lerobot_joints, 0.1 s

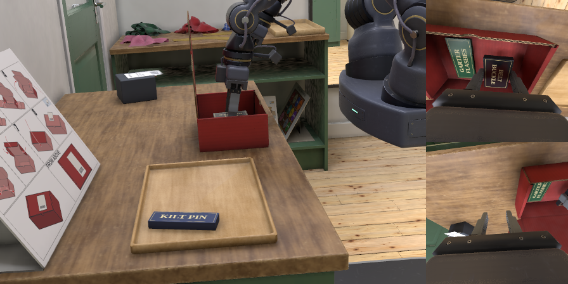R joints -14 15 -9 133 99 -19 -103, 425 -201 136, 50 -1 -87, 1 100 0, 41. L joints -57 58 -48 104 32 33 -2, 467 41 61, 17 0 -99, -1 100 0, 57. Torso joints 489. Base. Camera 540 1277 407, -2 -95 -31, -100 4 -6
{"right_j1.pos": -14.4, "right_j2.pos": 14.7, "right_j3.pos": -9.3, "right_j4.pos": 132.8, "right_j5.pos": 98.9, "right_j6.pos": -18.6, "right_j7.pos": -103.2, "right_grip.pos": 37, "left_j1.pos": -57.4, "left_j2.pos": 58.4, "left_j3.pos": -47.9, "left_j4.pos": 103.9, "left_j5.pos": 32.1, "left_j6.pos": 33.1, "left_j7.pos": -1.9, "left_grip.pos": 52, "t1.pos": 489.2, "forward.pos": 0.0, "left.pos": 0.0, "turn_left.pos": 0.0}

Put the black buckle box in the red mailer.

{"right_j1.pos": -14.4, "right_j2.pos": 14.7, "right_j3.pos": -9.3, "right_j4.pos": 132.9, "right_j5.pos": 98.8, "right_j6.pos": -18.6, "right_j7.pos": -103.1, "right_grip.pos": 37, "left_j1.pos": -53.7, "left_j2.pos": 61.1, "left_j3.pos": -43.9, "left_j4.pos": 104.2, "left_j5.pos": 33.9, "left_j6.pos": 28.0, "left_j7.pos": -3.7, "left_grip.pos": 47, "t1.pos": 489.3, "forward.pos": 0.0, "left.pos": 0.1, "turn_left.pos": 0.0}
